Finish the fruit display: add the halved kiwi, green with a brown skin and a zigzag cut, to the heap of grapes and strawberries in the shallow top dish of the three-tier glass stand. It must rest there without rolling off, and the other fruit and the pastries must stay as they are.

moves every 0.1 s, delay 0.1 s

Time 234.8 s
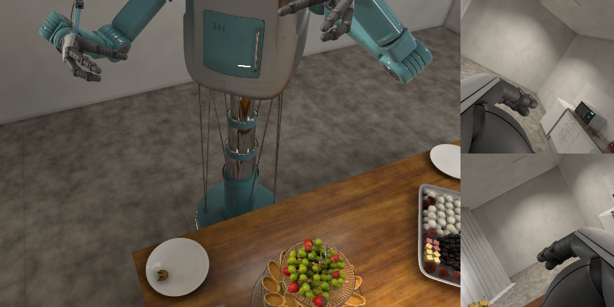C545 R430604424593523472477478405096t515488623i521606624m504606625e400641518 L530570406418520446447509584096t515512623i521394624m504394625e606616450

hold
Lm500502500
Li498500500m500519499
Li496500500m500544485
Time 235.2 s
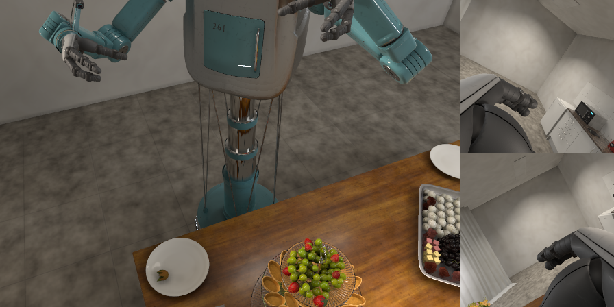C545 R430604424593522472477478405096t515488623i521606624m504606625e400641518 L530570406418520446447509584096t515512623i521394624m504396625e606616450

Li495500500m501554462
Lm502540457
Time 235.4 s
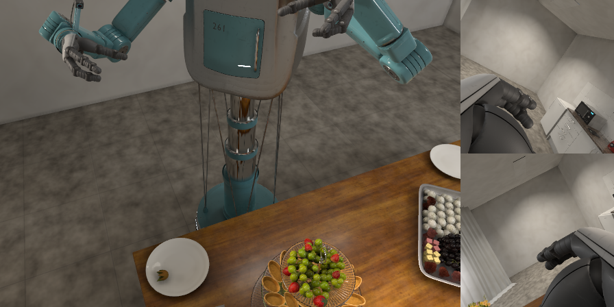C545 R430604424593522472477478405096t515488623i521606624m504606625e400641518 L530570406418520446447509584085t515512623i518395624m504429617e606616450

Li498500500m502517470
Lm501504488
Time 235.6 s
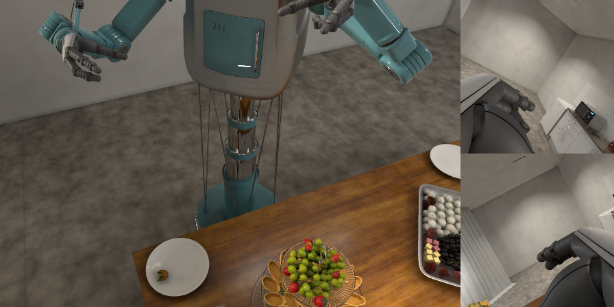C545 R430604424593522472477478405096t515488623i521606624m504606625e400641518 L530570406418520446447509584072t515512623i516396624m505455585e606616450

Lm500501494
Lm500500495
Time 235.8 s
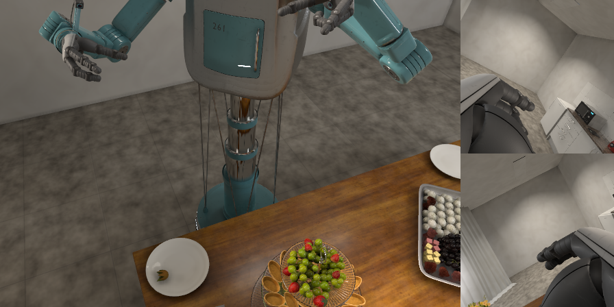C545 R430603424593522472477478405096t515488623i521606624m504606625e400641518 L530570406418520446447509584072t515512623i516395624m506457579e606616450

L499500500
L496502498501501500500
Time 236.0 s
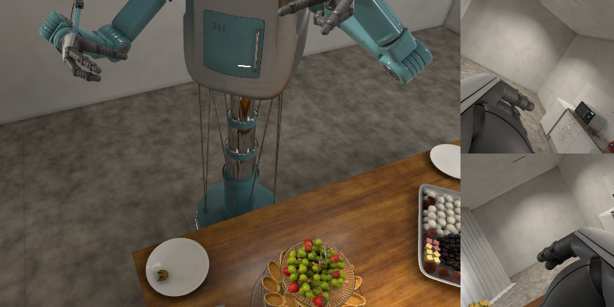C545 R430603424593522472477478405096t515488623i521606624m504606625e400641518 L530570406418520446447509584072t515512623i516395624m506457575e606616450

L490505495502502499500e497497497
L483509492503502498500e495496494
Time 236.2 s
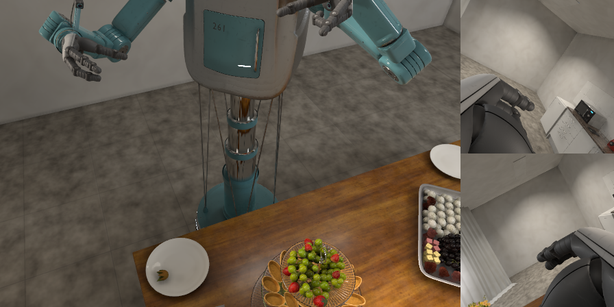C545 R430603424593522472477478405096t515488623i521606624m504606625e400641518 L529571406418521447447508585072t515512623i516394624m506457574e605616450

L477513490503503497500e490496492
L472516489504504496500e489494491
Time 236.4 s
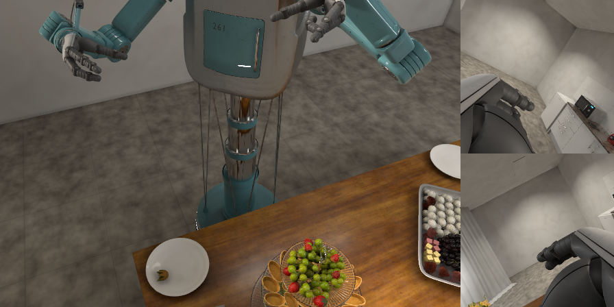C545 R430603424593522472477478405096t515488623i521606624m504606625e400641518 L525573404417523449449507586072t515512623i516394624m506457574e604615449

L468520488505504495500e489490490
L466523488505504494500e486490489
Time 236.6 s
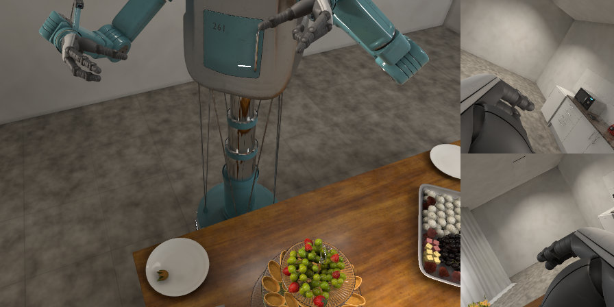C545 R430603424593522472477478405096t515488623i521606624m504606625e400641518 L518577402417528452452506587072t515512623i516394624m506457574e602614447

L465526489504504493500e485490489
L466528489503503492500e486488490
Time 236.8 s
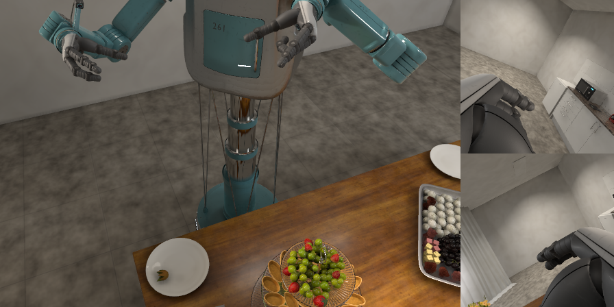C545 R430603424593522472477478405096t515488623i521606624m504606625e400641518 L511583399417533456455505589072t515512623i516394624m506457574e599612444

L469528489502502491500e486486490
L473528490502502491500e486486491
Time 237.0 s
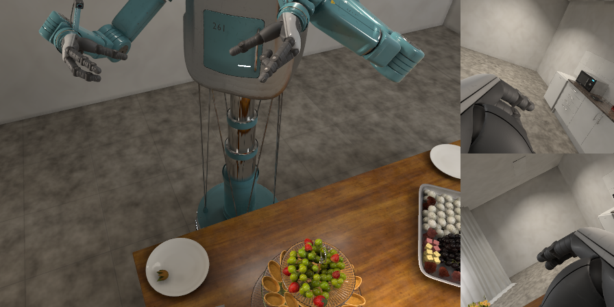C545 R430603424593522472477478405096t515488623i521606624m504606625e400641518 L504589397418539458457506590072t515512623i516394624m506457574e595610442

L478526491501501491500e490488493
L484523492501501492500e491488495
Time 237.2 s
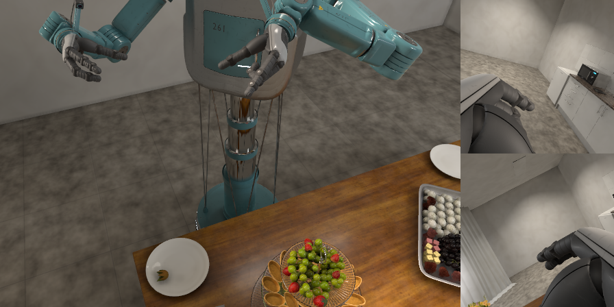C545 R430604424593522472477478405096t515488623i521606624m504606625e400642518 L498595395421545459458508590072t515512623i516394624m506457574e593607440

L488518494500501493500e493490496
L493514495500500495500e494494497
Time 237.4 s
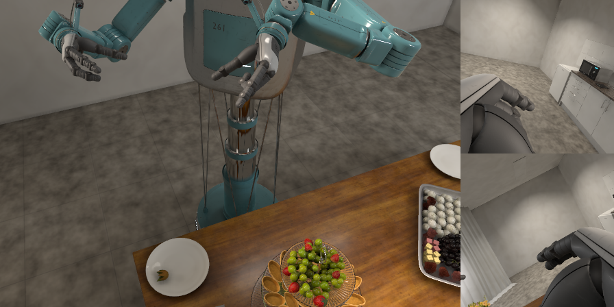C545 R430603424593522472477478405096t515488623i521606624m504606625e400641518 L495600393423550460459510591072t515512623i516394624m506457574e590604439

L496508497500500497500e496496498
hold
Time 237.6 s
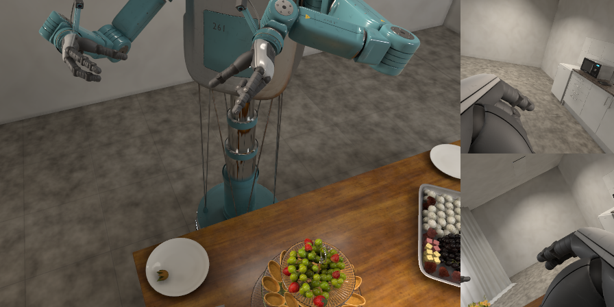C545 R430604424593522472477478405096t515488623i521606624m504606625e400641518 L494602392425552460459512591072t515512623i516394624m506457574e589603438

hold
hold
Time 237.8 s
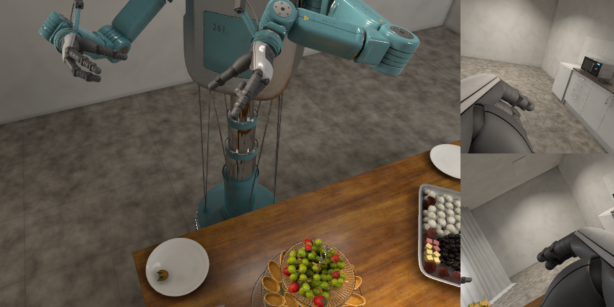C545 R430604424593522472477478405096t515488623i521606624m504606625e400642518 L494603392425553460460512591072t515512623i516394624m506457574e589602438

hold
hold
R500502500 L500502500
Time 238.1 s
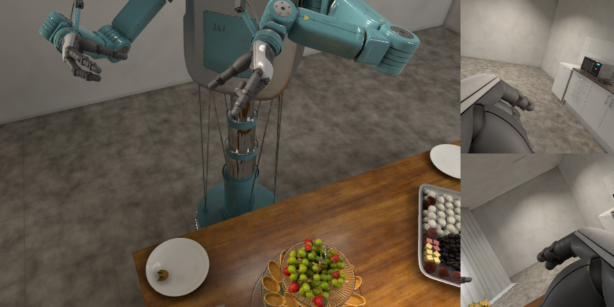C545 R430603424593522472477478405096t515488623i521606624m504606625e400642518 L494603392425553460460512591072t515512623i516394624m506457574e589602438

R500505500 L500505500e497513500
R500509500e496505503 L500509500e495522499
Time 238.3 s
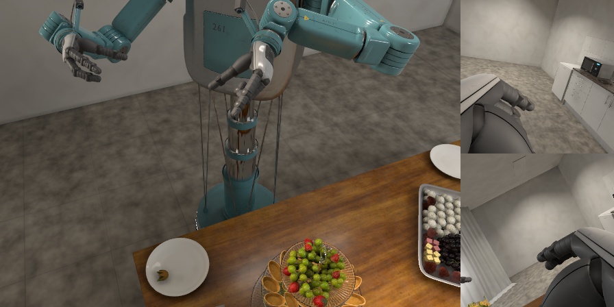C545 R430604424593523472477478405096t515488623i521606624m504606625e400642518 L494603392425552460460512591072t515512623i516394624m506457574e589603438

R500513499e494509503 L500513499e495526499
R500516499e494514502 L500516499e495528499
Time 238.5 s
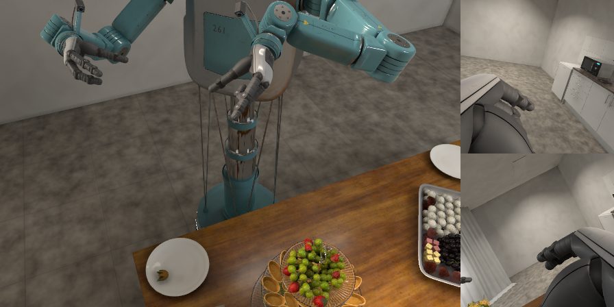C545 R430606424593522472477478405096t515488623i521606624m504606625e400643519 L494606392425553460460512591072t515512623i516394624m506457574e588607438

R500519500e495518501 L500519499e495532499
R500522500e496521502 L500522500e495534499
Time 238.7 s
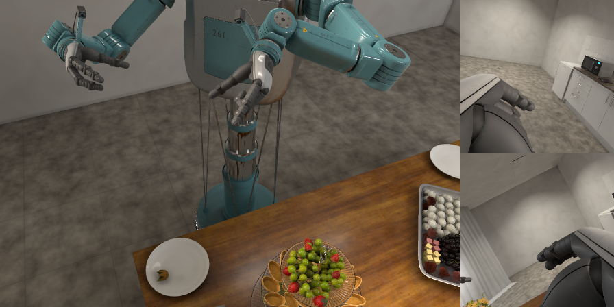C545 R430610424593522472477478405096t515488623i521606624m504606625e398646519 L494609392425553460460512591072t515512623i516394624m506457574e587613438

R500525500e497522502 L500525500e495535499
R500527500e497523503 L500528500e496535500
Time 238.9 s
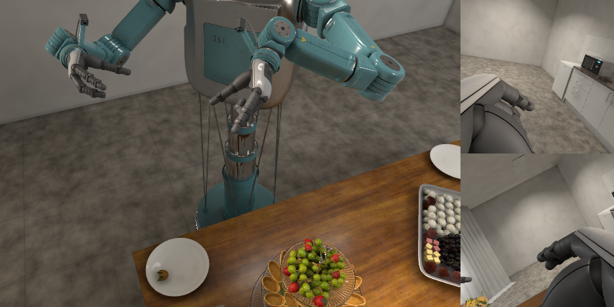C545 R430615424593522472477478405096t515488623i521606624m504606625e398650520 L494614392425553460460512591072t515512623i516394624m506457574e586620438

R499526500e497523502 L500526500e496533499
R500524500e497522501 L499524500e495532499
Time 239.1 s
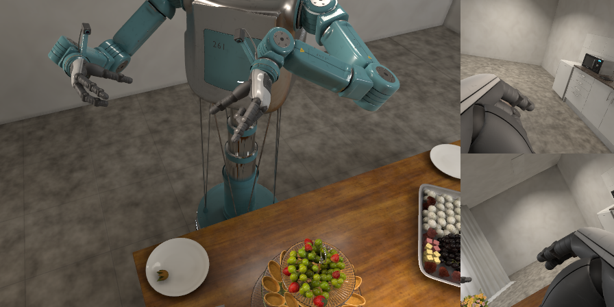C545 R430621424593522472477478405096t515488623i521606624m504606625e397655520 L494621392425553460460512591072t515512623i516394624m506457574e586628438

R500522500e497521500 L499522500e495530498
R500521500e497521500 L500521500e496528498
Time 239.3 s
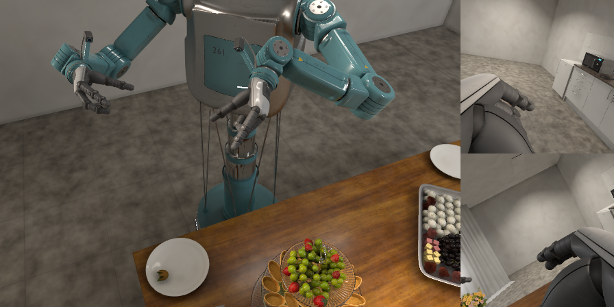C545 R430626424593522472477478405096t515488623i521606624m504606625e396660521 L493625392425553460460512591072t515512623i516394624m506457574e585635437

R500520500e497521499 L500520500e496527498
R500521499e497521499 L500521499e496527498
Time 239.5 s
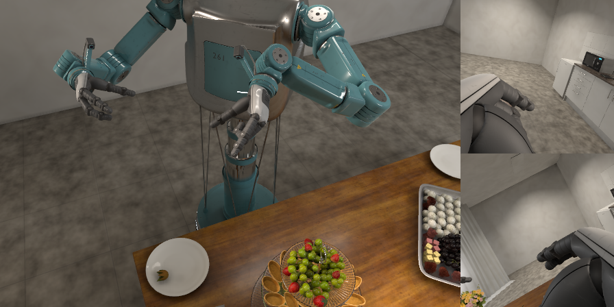C545 R430631424593522472477478405096t515488623i521606624m504606625e396664521 L494630392425552460460512591072t515512623i516394624m506457574e584641437

R500522499e497522500 L500523499e496529498
R500522500e497522500 L500522500e496528498
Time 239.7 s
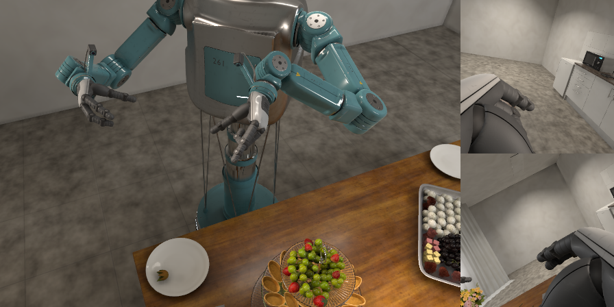C545 R430635424593522472477478405096t515488623i521606624m504606625e395669521 L494635392425553460460512591072t515512623i516394624m506457574e583647437

R500520500e497521500 L500520500e495526497
R500521500e497521500 L500521500e496527497
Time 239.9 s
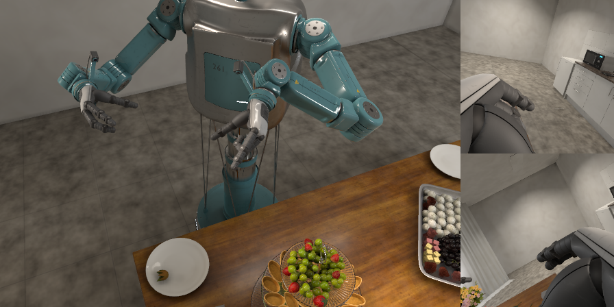C545 R430640424593522472477478405096t515488623i521606624m504606625e394674521 L493639392425553460460512591072t515512623i516394624m506457574e583653436

R500522500e497522500 L500522500e495528497
R500523500e497523500 L500523499e495529497
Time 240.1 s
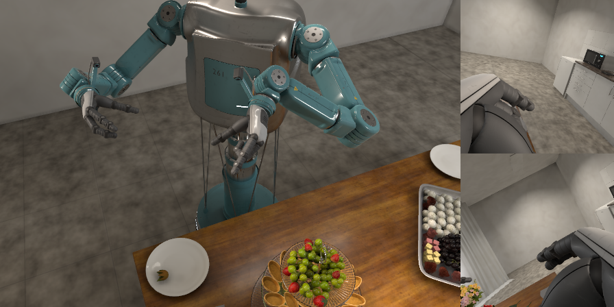C545 R430644424593522472477478405096t515488623i521606624m504606625e394678521 L494644392425553460460512591072t515512623i516394624m506457574e582659436

R499522500e496522499 L499522500e495528497
R499523500e496522500 L500522500e495528497
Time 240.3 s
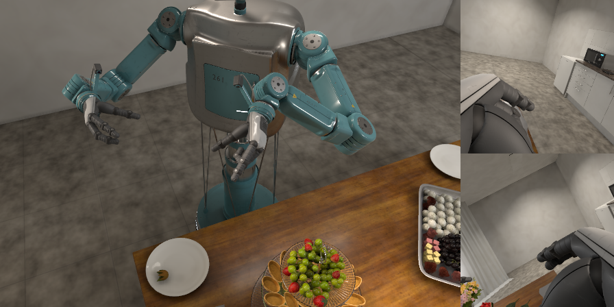C545 R430649424593523472477478405096t515488623i521606624m504606625e393683521 L493649392425553460460512591072t515512623i516394624m506457574e581665435

R500521500e497522499 L500521500e495527497
R501521500e497522499 L500521500e495527496
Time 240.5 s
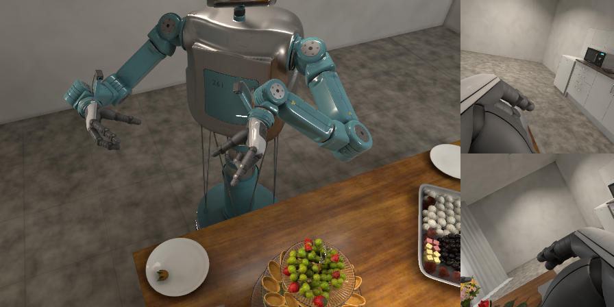C545 R429654424593522472477478405096t515488623i521606624m504606625e392688521 L493653392425553460460512591072t515512623i516394624m506457574e580671435

R500521499501500500500e496522499 L500522500e494528496
R500523500e496523499 L500523500501500499500e494529496
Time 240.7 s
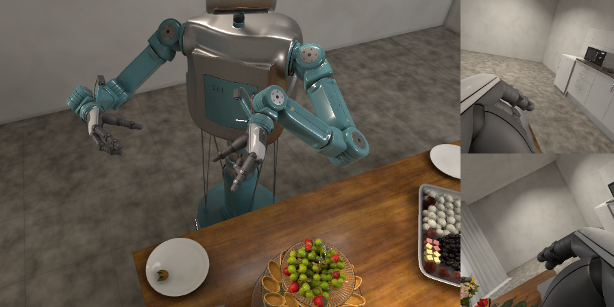C545 R430658423593522472477478405096t515488623i521606624m504606625e391693520 L494658392425553460460512591072t515512623i516394624m506457574e579677434

R500523500e496523500 L500523499e494529497
R500521500e496522500 L500521500500500500500e494527496
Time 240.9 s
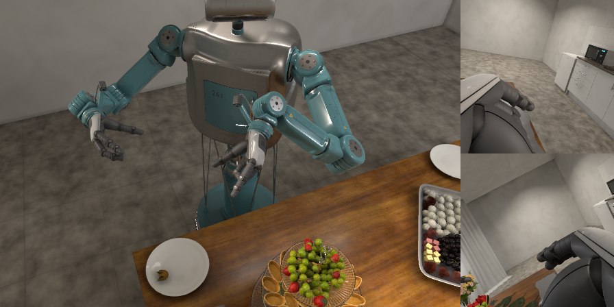C545 R430663423593523472477479405096t515488623i521606624m504606625e391698520 L493663392425553460460511591072t515512623i516394624m506457574e578683433

R500520500e496522499 L500520500e494527496
R500520500e496522499 L499520500e494528496
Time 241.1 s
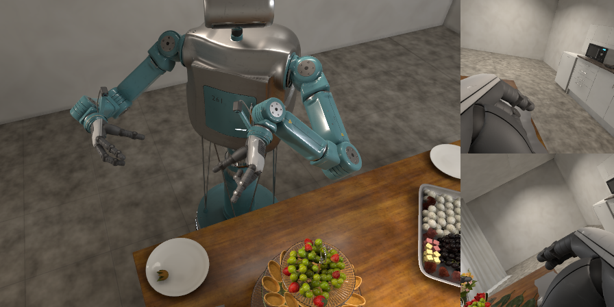C545 R430668423593523472477479405096t515488623i521606624m504606625e390702520 L494667392425553460460511591072t515512623i516394624m506457574e577689432

R500521500e496522500 L500521500e494528496
R500521500e495522500 L500522500e494528496
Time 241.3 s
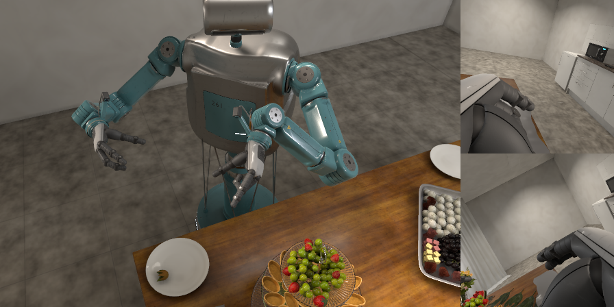C545 R430672423593523472477479405096t515488623i521606624m504606625e389707520 L493671392425553460460511591072t515512623i516394624m506457574e575695432

R500521500e495522499 L500522500e493529496
R500522500e496523499 L500522500e492530496
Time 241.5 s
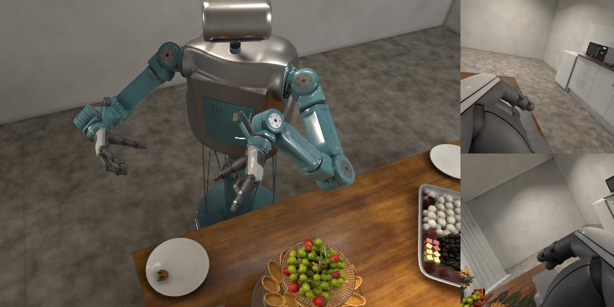C545 R430677423593523472477479405096t515488623i521606624m504606625e388712520 L494676392425553460460511591072t515512623i516394624m506457574e574701431

R500521500e495522500 L500521500e491530496
R500521500e495522500 L500521500e491530496
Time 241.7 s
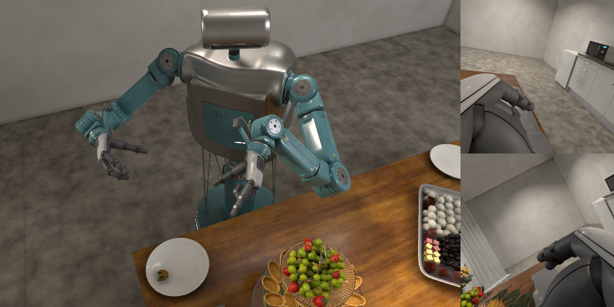C545 R430681423593523472477479405096t515488623i521606624m504606625e387716520 L493681392425553460460511591072t515512623i516394624m506457574e573707430

R500520500e495521499 L500520500e489530496
R500518501e495521499 L500518500e488529495
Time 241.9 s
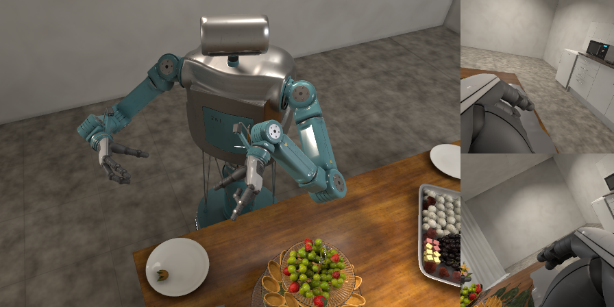C545 R430686423593523472477479405096t515488623i521606624m504606625e386721520 L493685392425553460460511591072t515512623i516394624m506457574e571713429

R500514501499500500500e494519498 L500515501e487526493
R500511500e494515498 L500511501e487522494
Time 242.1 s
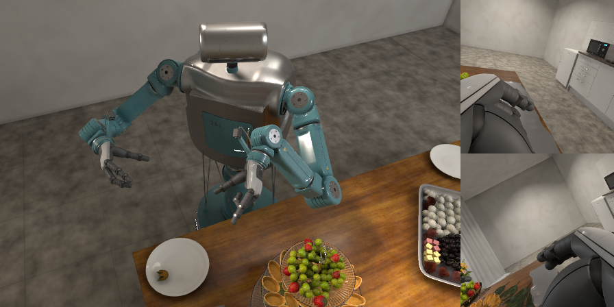C545 R430689424593523472477479405096t515488623i521606624m504606625e385725519 L494689392425553460460511591072t515512623i516394624m506457574e568720428

R500508500e496509499 L500507501e488517498
R501504501e498504500 L500503501499500500500e490512501
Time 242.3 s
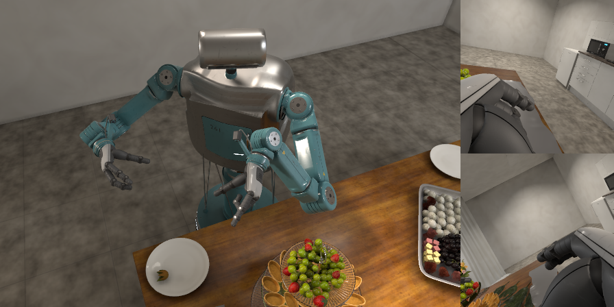C545 R429691424593523472477478405096t515488623i521606624m504606625e383729519 L494691392425553460460511591072t515512623i516394624m506457574e565725427

Le494507502
R500501500
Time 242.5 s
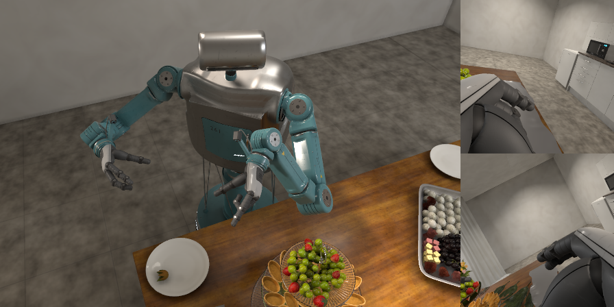C545 R430692424593523472477478405096t515488623i521606624m504606625e383730519 L494691392425553460460512591072t515512623i516394624m506457574e563727427

hold
hold
L493509498501500498500t500497501i500502501
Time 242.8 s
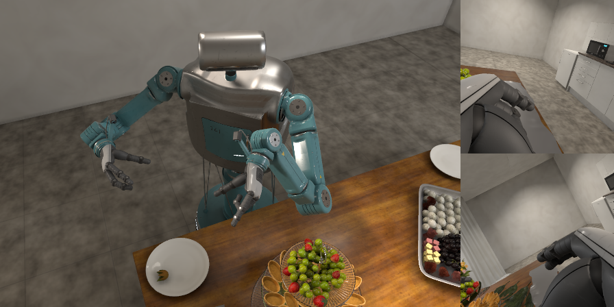C545 R430692424593523472477478405096t515488623i521606624m504606625e383730519 L494691392425553460460512591072t515512623i516394624m506457574e563728427

R500501500 L485517497502501495500t500492501i500508501
L477524496504503493500t500489501i500512501
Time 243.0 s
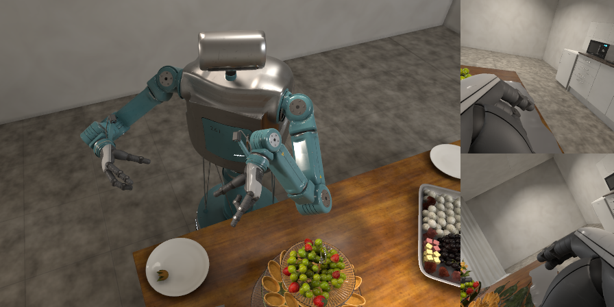C545 R430692424593523472477478405096t515488623i521606624m504606625e383730519 L493692392426554460460512591071t515512623i516395624m506457574e562728427

L473529495504503492500t500488500i500511500
L469535494505503490500t500489500i500507499
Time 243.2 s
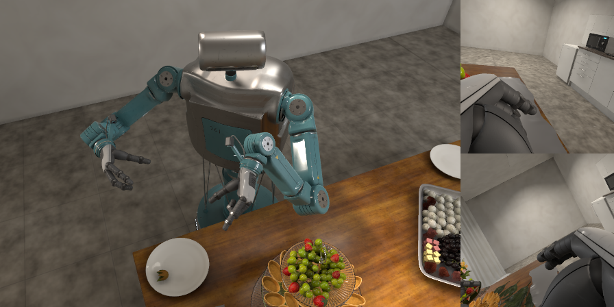C545 R430692424593522472477478405096t515488623i521606624m504606625e383730519 L488697391428558463462512592059t515504624i515403626m506457574e560729427

L465538493505504489500t500494500i500508499
L464538493505504488500t500491500i500508500m500500499e481500501
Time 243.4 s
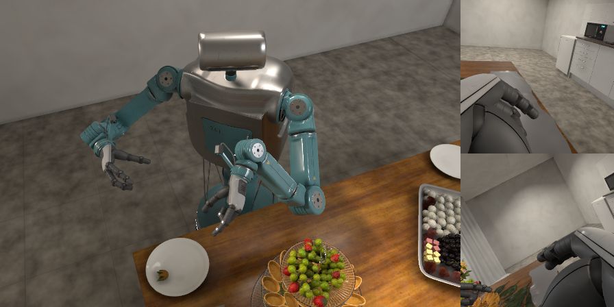C545 R430692424593523472477478405096t515488623i521606624m504606625e383730519 L482705390431564466465511593049t515497624i516410625m506457574e556730428

L464539493505504489500t500497500i500501500m500500501e480499500
L464539493505504489500t500496500i500504500m500500501e477499501
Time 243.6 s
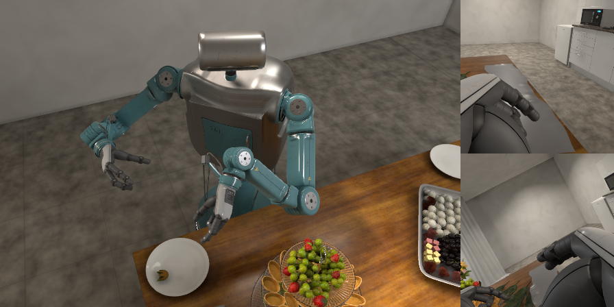C545 R430692424593523472477478405096t515488623i521606624m504606625e383730519 L474713389436572471469511594042t515493624i516415625m506457574e552730428

L464539493505504489500t500499500i499500500e475499502
L466539494504503489500t499500500e475499503
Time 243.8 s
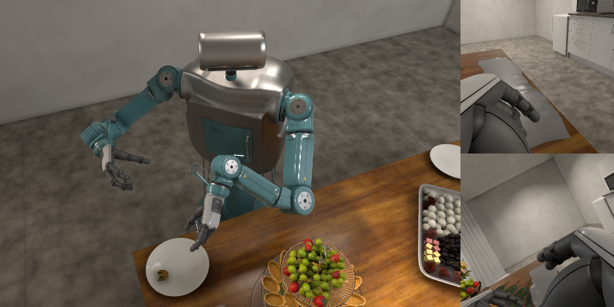C545 R430692424593523472477478405096t515488623i521606624m504606625e383730519 L467722387442578476472509596040t515491624i516415625m506457575e547730428

L470540494504503490500t500501500i500499500e477500505
L477539494503503493500m500500499e483502506
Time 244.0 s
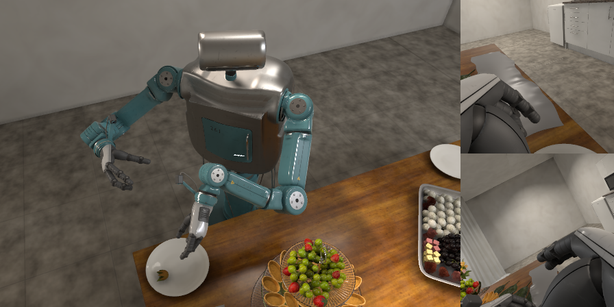C545 R430692424593523472477478405096t515488623i521606624m504606625e383730519 L460730386448583480475508597039t515490624i515416625m506457575e542730429

L484535495503502496500e490504506
L489529497502501497500
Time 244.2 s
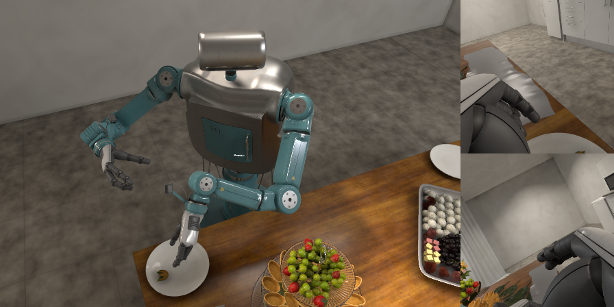C545 R430692424593523472477478405096t515488623i521606624m504606625e383730519 L454739385453586483478507597040t515491624i515416625m506457575e538730430

L492521497
L496512499500500499500
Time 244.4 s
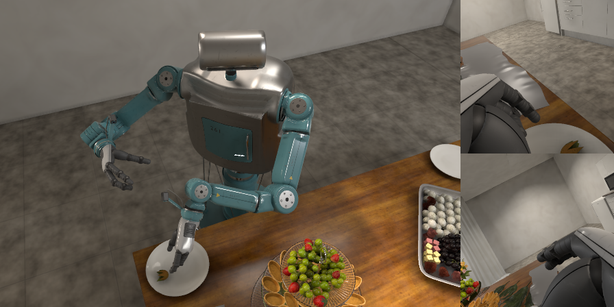C545 R430692424593523472477478405096t515488623i521606624m504606625e383730519 L452745384455588485479506598040t515491624i515416625m506457574e536731431

hold
hold
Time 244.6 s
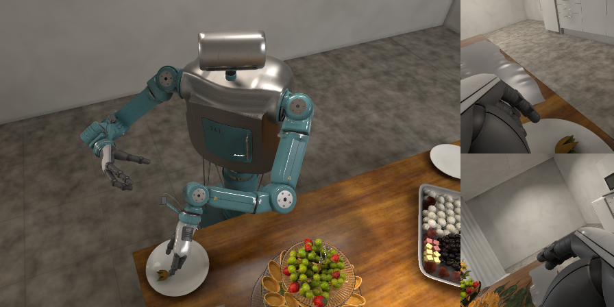C545 R430692424593523472477478405096t515488623i521606624m504606625e383730519 L451748384455588485479506598040t515491624i515416625m506457574e535732432

hold
L497506498t500495500i500505500
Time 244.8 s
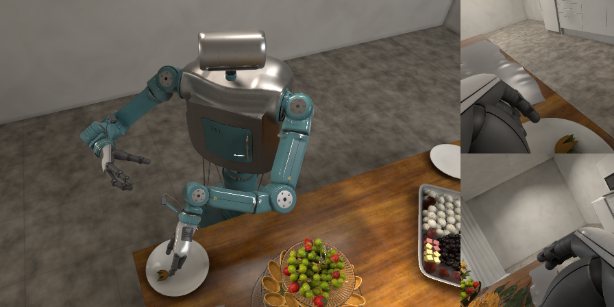C545 R430692424593523472477478405096t515488623i521606624m504606625e383730519 L451748384456588485479506598040t515491624i515416625m506457574e535732432

L494513496
L491518495500499500500i500505500
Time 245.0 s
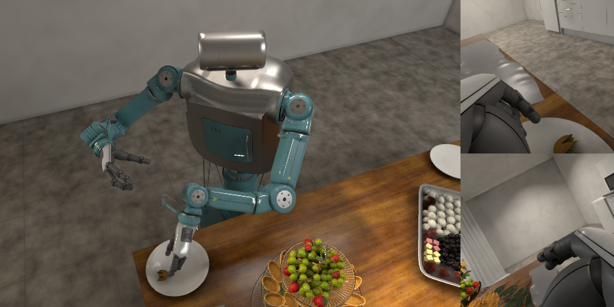C545 R430692424593523472477478405096t515488623i521606624m504606625e383730519 L450750384456588485479506598036t515489624i515419625m506457574e535732432

L491519495t500496500i500504500
L492516496500499501500
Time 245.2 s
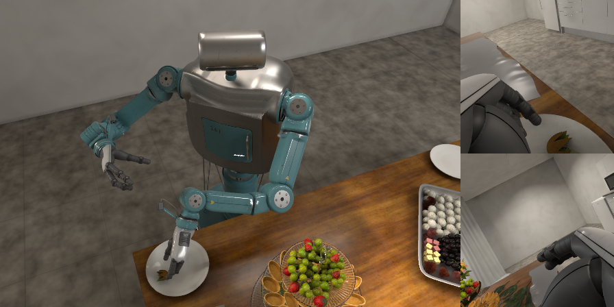C545 R430692424593523472477478405096t515488623i521606624m504606625e383730519 L448754382456588484478506597033t515487624i515421625m506457574e533732433

L494512497t500494500i500504500
L496509497t500490500i500509500
